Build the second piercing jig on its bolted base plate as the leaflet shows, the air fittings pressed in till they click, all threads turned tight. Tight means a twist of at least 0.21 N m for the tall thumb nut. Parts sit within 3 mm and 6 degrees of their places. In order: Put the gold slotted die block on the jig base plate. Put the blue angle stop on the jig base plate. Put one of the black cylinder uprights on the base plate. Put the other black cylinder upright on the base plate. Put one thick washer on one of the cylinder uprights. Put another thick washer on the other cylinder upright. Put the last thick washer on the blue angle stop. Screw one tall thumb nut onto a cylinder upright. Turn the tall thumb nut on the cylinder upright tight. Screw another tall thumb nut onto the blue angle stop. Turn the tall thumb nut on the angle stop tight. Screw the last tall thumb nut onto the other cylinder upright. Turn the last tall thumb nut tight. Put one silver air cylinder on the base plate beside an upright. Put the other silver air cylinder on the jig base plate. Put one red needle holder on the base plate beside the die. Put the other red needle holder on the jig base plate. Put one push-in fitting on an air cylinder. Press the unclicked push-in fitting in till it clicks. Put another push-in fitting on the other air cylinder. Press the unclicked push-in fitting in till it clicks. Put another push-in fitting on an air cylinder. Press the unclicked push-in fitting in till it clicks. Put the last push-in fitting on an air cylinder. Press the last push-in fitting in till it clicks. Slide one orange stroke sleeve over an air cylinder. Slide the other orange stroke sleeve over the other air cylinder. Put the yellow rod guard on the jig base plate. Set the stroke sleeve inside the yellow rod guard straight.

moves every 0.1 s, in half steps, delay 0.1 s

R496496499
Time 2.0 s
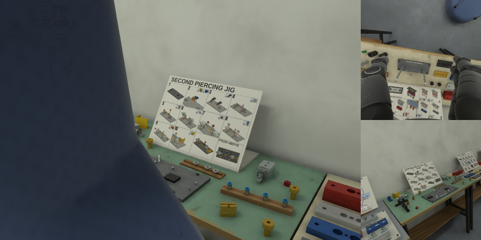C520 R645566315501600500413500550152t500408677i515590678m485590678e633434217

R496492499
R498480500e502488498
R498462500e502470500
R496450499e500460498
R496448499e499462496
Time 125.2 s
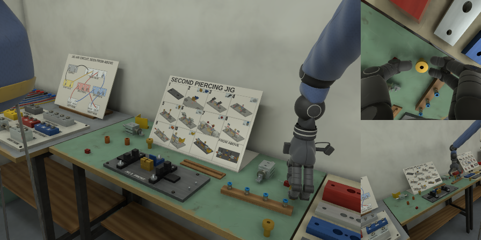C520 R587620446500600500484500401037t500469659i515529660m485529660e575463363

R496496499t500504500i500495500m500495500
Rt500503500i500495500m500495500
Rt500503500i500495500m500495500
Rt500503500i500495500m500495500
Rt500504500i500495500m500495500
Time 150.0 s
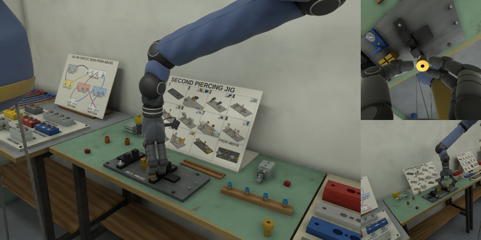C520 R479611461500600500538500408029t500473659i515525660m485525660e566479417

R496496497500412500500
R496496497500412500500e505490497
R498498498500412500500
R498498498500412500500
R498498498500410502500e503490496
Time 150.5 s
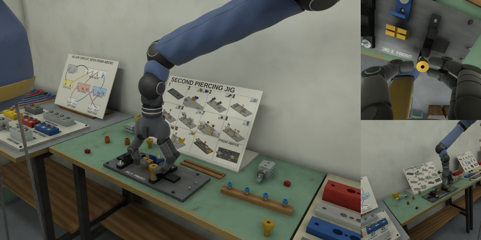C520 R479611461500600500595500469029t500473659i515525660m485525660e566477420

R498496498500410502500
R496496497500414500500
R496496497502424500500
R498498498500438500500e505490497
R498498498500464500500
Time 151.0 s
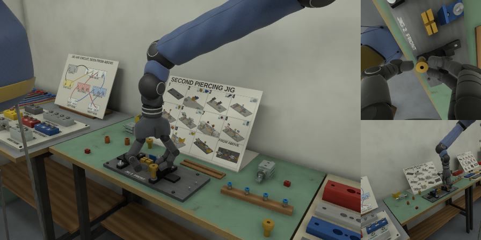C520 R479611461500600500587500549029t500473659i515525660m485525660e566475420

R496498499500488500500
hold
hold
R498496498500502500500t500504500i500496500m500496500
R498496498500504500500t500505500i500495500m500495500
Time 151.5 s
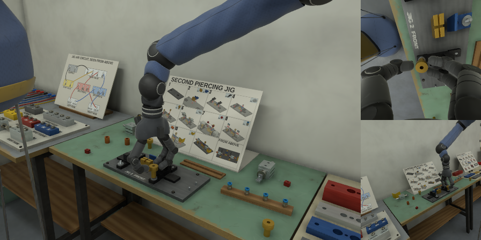C520 R479611461500600500578500563029t500474659i515525660m485525660e566474421

R498498500500506500500i500495500m500495500
R496498499500510500500t500503500i500495500m500495500
R496498499500528500500t500498500i500495500m500500499
R498498500500548498500i500495500m500500499
R498498498500568498500i500495500
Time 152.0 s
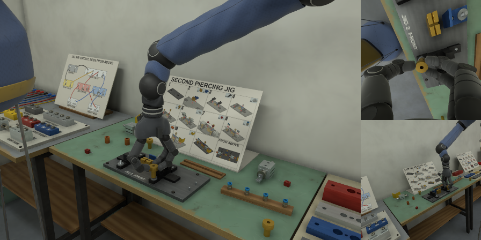C520 R479611461500600500587500549020t500477659i515517660m485521661e566475420

R496498499500582500500t500503499i500500499m500497499e502504490
R496498497500586500500t500507498i500498498m500494498
R496498497500586500500t500509496i500495497m500492497
R496496497500588500500t500508496i500494497m500491496
R496496497500588498500i500492496m500491496e501504494
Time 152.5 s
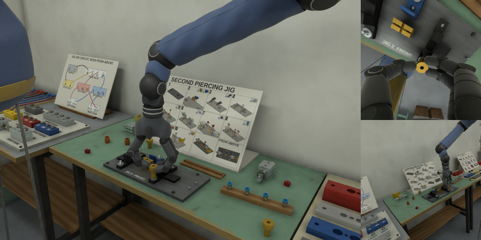C520 R479612462500600500596501472017t500479658i515517660m485521660e566477419

R494496497500588498500m500490496
R494496497500588500500t500507497i500492497
R494496497500586500500e502506488
R493496497500586500500
R492496499500588500500
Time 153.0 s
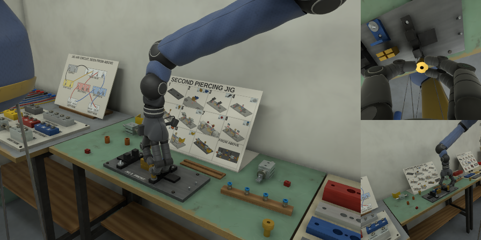C520 R480612462500600500543500410016t500479658i515516660m485520661e566478417

R492496499500588500500e502506490
R490496498500588498500e503502496
R490496500500588498500e501508494
R490496500500586500500e500508492
R492496500500586500500e502506490
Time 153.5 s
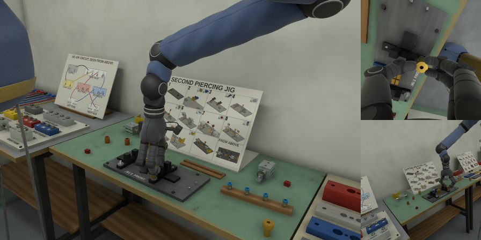C520 R480612461500600500460500408016t500479658i515516660m485519660e566480416

R491496502500588500500e502506490
R491496502500588498500e501508492
R491496504500588498500t500509496e501506494
R491496504500588498500e503506493
R493496505502588498500e502506490
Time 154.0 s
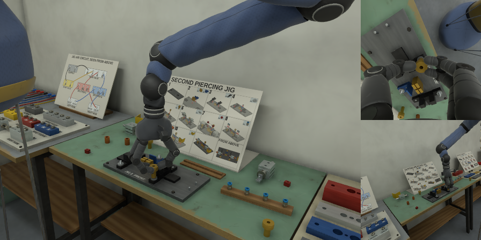C520 R480612460500600500405500469016t500478658i515515660m485519660e567482414

R493496505500588498500
R495496505500588500500
R495496505500588500500e501502492
R495496505500586498500
R495496505500586498500
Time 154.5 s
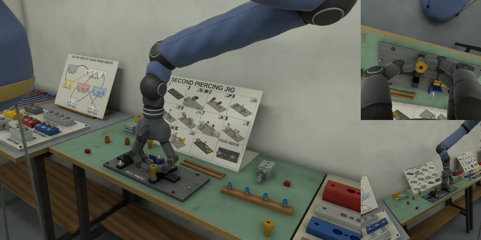C520 R480612460500600500414500551016t500478658i515515660m485519660e567484413

R497496504500588498500
R497496504500588500500e502502490
R497496504500588500500
R497496504500588498500
R498496502500588498500e501504492
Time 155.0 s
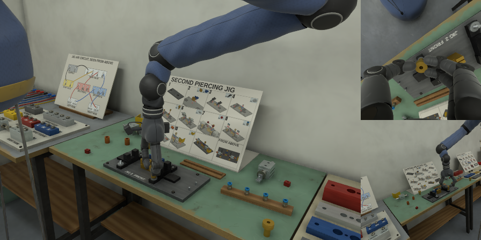C520 R479612460500600500481500598016t500478658i515515660m485519660e567486412

R498496502500586500500
R498496502500576500500
R498496500500560498500e501500496
R498496500500534498500
R498496500500512500500
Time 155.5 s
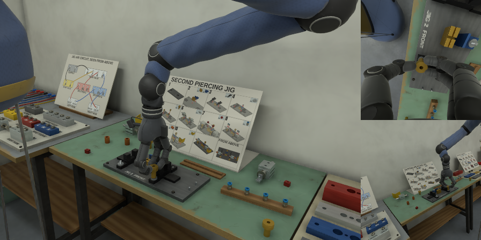C520 R479612461500600500548500588016t500478658i515515660m485519661e566487411

hold
hold
R498496498500498500500t500505498i500497498m500496498
R498496498500496500500t500499500i500499500m500499500
R498496498500486500500t500498500i500501500m500501500
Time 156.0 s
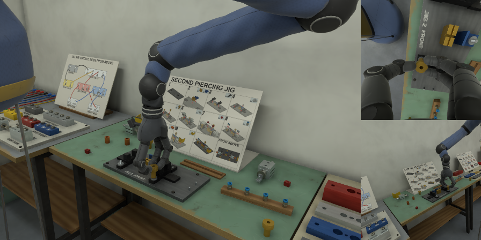C520 R479612461500600500550500587016t500478658i515515660m485519661e566487411

R498496498500472500500t500497500i500503500m500503500
R498496498500446500500t500497500i500504500m500504500
R498496500500422500500t500496500i500509500m500505500e502492500
R498498500500412500500t500498500i500507500
R498498500500412500500m500501499
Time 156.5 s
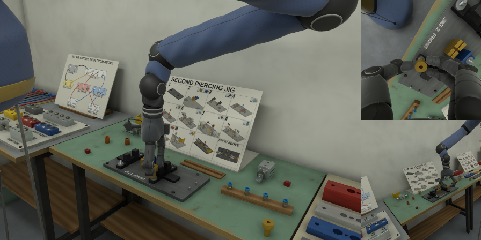C520 R479611461500600500503500600027t500473659i515522660m485524661e567486411

R498498498500412500500t500501500e502490498
R498496498500410500500
R498496500500410500500
R498498500500412500500e502494498
R500498502500412500500
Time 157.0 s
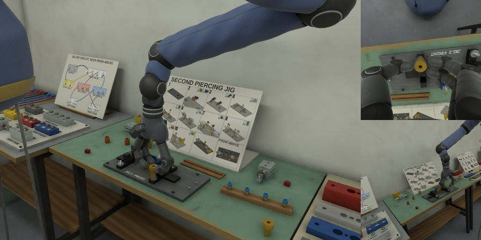C520 R479612461500600500420500560028t500474659i515525660m485524660e566484413

R500496502502412500500e500490498
R498496500502410500500
R498498500500410500500
R496498497500412500500e502492500
R496496499500412500500
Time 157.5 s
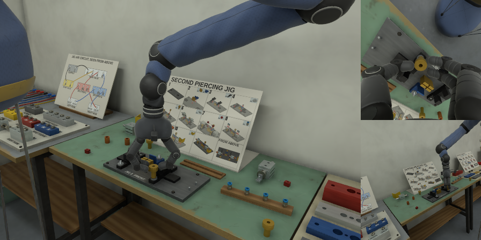C520 R480612461500600500401500486028t500474659i515525660m485524660e567483413

R498496502500410500500
R498498500500410500500e502492498
R496498499500412500500
R496498499500412500500
R496496499500412500500e502490502
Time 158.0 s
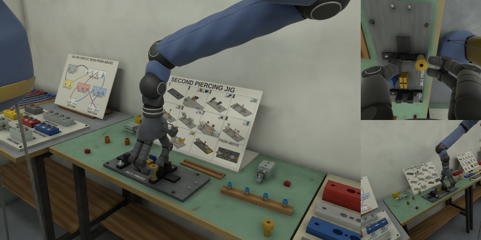C520 R479612461500600500447500415028t500474659i515525660m485524660e566481416

R496496499502410500500
R496498499500410500500
R496498497500412500500e502492500
R496496499500412500500
R496496499500410500500
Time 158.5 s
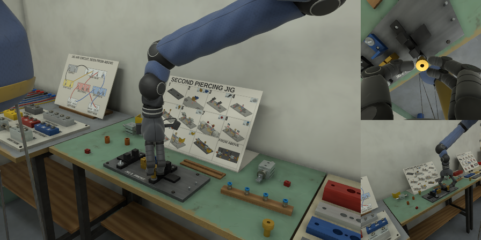C520 R479611461500600500530500405028t500474659i515525660m485524660e566479417

R496498497500410500500e502492498
R498498498500412502500
R498498498500412502500
R496498497500410500500e502492500
R496496497502410500500
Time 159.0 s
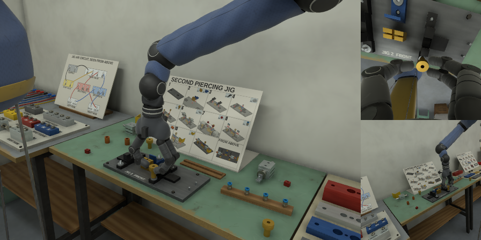C520 R479612461500600500592500461028t500474659i515525660m485524660e566478419

R498496498502412500500e503488496
R498498498500412500500
R496498497500412500500
R498496498500422500500
R498496498500438500500e503492496
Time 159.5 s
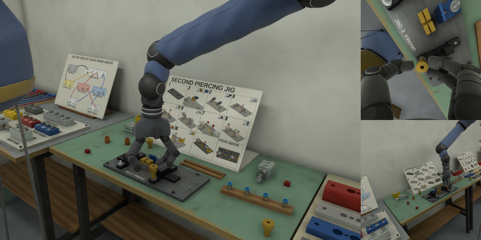C520 R479612461500600500590500544028t500474659i515525660m485524660e566475420

R498496498500464500500
hold
hold
R496498499
hold
hold
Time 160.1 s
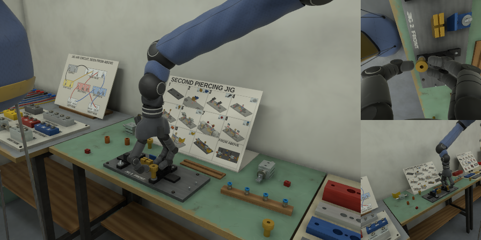C520 R479611461500600500578500563028t500474659i515525660m485524660e566474421

Rt500505500i500495500m500495500
R498498498500502500500
R498498498500506500500t500504500i500495500m500495500
R498498500500512500500t500498500i500495500m500499500
R496498499500528500500i500495500m500501500
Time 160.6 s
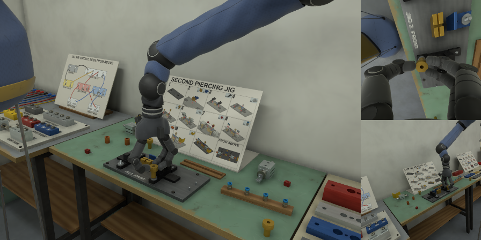C520 R479611461500600500580500560020t500478659i515520660m485521660e566474421

R496498499500548500500i500495500
R498496500500568498500t500502499i500499499m500498499e503502493
R498496498500580498500t500506498i500497498m500494498
R496498497500586500500t500509496i500495496m500491496
R496498497500588500500t500508496i500493496m500491496e505506487
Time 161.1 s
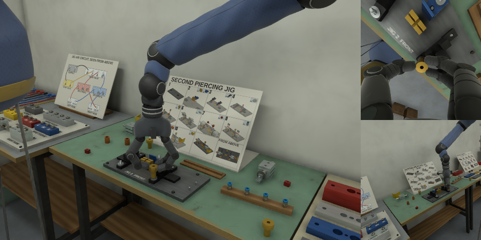C520 R479611461500600500600500506018t500478658i515517660m485521660e566476420

R496496497500588500500i500492496m500490496
R494496497500588500500t500507497
R494496497500588500500e500506490
R493496497500588498500
R493496497500588498500
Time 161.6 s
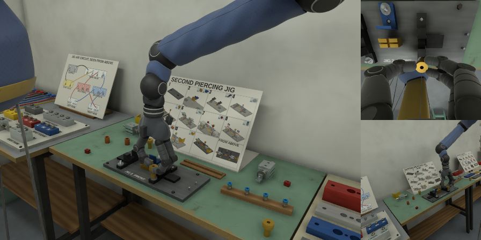C520 R480612462500600500571500429017t500479658i515516660m485521660e566477418

R493496497500588500500e505506487
R491496496500588500500e507504487
R490496498500588500500e502506490
R490496498500588500500e502506490
R490496500500588498500e501510492
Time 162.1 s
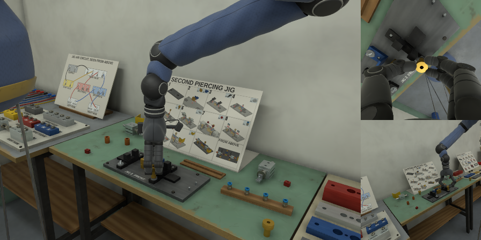C520 R480612461500600500493499400017t500479658i515516660m485521660e566479416

R490496500500588498500e504508491
R489496502502586498500e501506492
R489496502502586498500e501506492
R491496504500588500500e502506490
R491496504500588500500e501506492
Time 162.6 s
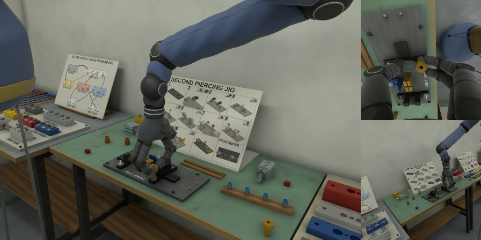C520 R480612460500600500421500438017t500478658i515515660m485520660e567481414

R491496504500588498500e501508494
R493496505500588498500e504506491
R493496505500588498500
R495496505500588498500
R495496505500588498500e503504493
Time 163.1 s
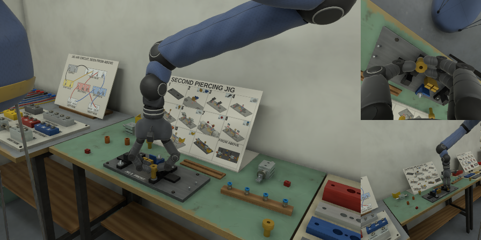C520 R480612460500600500402500518017t500478658i515515660m485520660e567483413

R495496505500588498500
R497496506500588500500
R497494504500588500500e501500492
R497496504500588498500
R497496504500588498500
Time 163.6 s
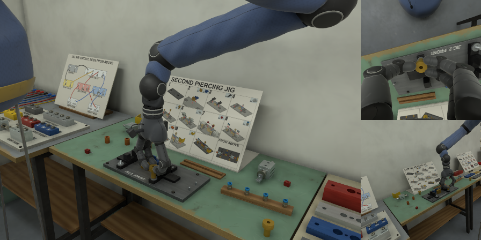C520 R479612460500600500449500586017t500478658i515514660m485520660e567485412

R498496502500588500500
R498496502500588500500e501500492
R498496502500586500500
R498496500500576500500
R498496500498562500500
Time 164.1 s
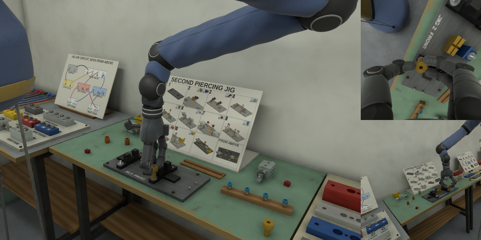C520 R479612461500600501529500596017t500478658i515514660m485520660e566487411

R498496498498536500500
hold
R498496498
hold
Rt500507497i500496498m500493497
Rt500502499i500499499m500498499
R498496498500496500500t500499500i500501500m500501500
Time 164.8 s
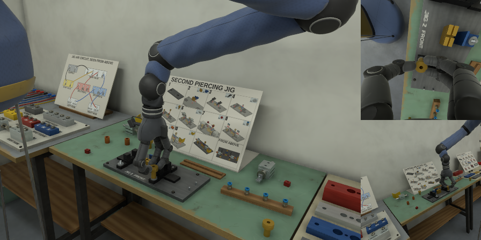C520 R479612461500600500550500587017t500478658i515515660m485520661e566488411

R498496498500486500500t500498500i500502500m500502500
R498496498500472500500t500497500i500503500m500503500e503492496
R498496498500446500500t500496500i500504500m500504500
R498498500502422500500t500496500i500509499
R498498500502412500500t500499500m500501499e505490495
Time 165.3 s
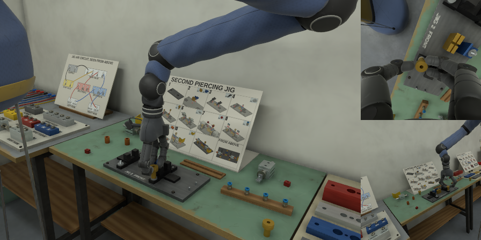C520 R479611461500600500520500598025t500474658i515519660m485524661e566487411

R498496500500410500500i500504500
R498496500500410500500
R498498498500412500500e503492496
R500498498500412500500
R500496502500412500500
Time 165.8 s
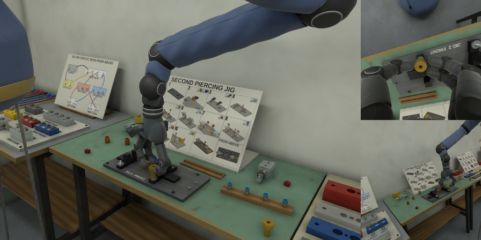C520 R479611461500600500438500578029t500474658i515525660m485525660e567485412

R498498500500412500500e502492500
R498498500500410500500
R498496502500410500500
R498496500500412500500e504490499
R498498500502412500500
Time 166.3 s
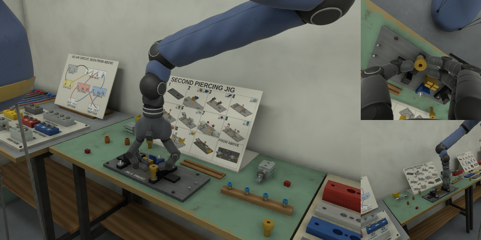C520 R480611461500600500400500503029t500474658i515525660m485525660e566483413

R498498500502410500500
R496496499500410500500e504490499
R496496499500412500500
R496498499500412500500
R496498499500412500500e502492500
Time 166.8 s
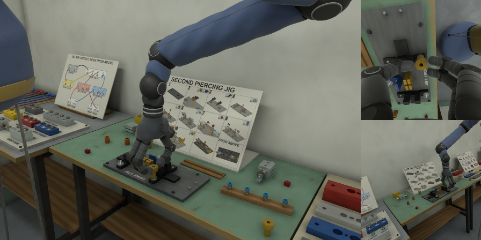C520 R479611461500600500433500426029t500474658i515525660m485525660e566481415

R498498500500412500500
R498496500500410500500
R496498497500410500500e502490502
R496498499502412500500
R496496499502412500500
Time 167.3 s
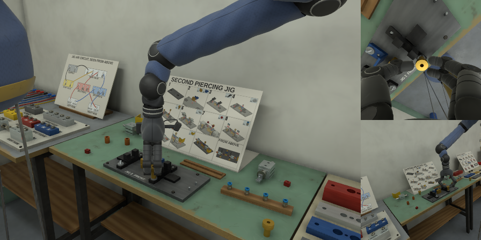C520 R479612461500600500513500401029t500474658i515525660m485525660e566479417

R496496497500410500500
R496498499500410500500e499492504
R496498499500412500500
R496496497500412500500
R497496495500412500500e502490498
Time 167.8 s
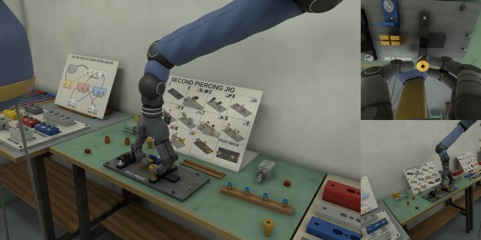C520 R479611461500600500584500446029t500474658i515525660m485525660e566478419

R498498498500410500500
R498498498500410500500
R498498498500412502500e503490496
R498496498500414502500
R496496497500422500500
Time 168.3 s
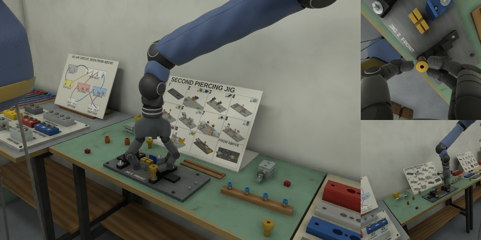C520 R479612461500600500596500529029t500474658i515525660m485525660e566476420

R496496497500438500500
R498498498500464500500
hold
hold
hold
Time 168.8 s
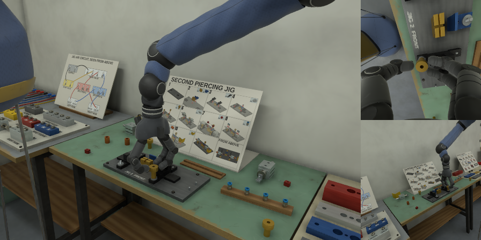C520 R479611461500600500578500563029t500474658i515525660m485525660e566475420

Rt500506500i500495500m500495500
R496496499500502500500
R496496499500506500500i500495500m500495500e503494496
R498498500500512500500t500498500i500495500m500500499
R498498500500528500500i500495500m500500499
R496498499500548498500i500495500
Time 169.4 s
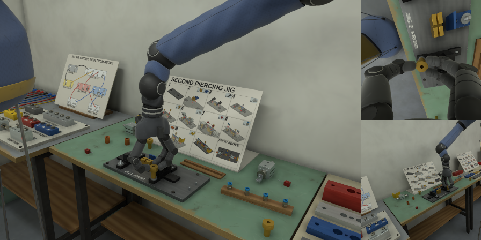C520 R479611461500600500581500559020t500478659i515519660m485521660e566474421

R496498499500568498500t500503499i500498499m500497499
R496498497500580500500t500511495i500493496m500491496e505504487
R498498498500586500500t500517492i500489493m500486494
R497496495500588500500t500516491i500487492m500484492
R497496495500588498500t500516491i500485492m500483492e504506489
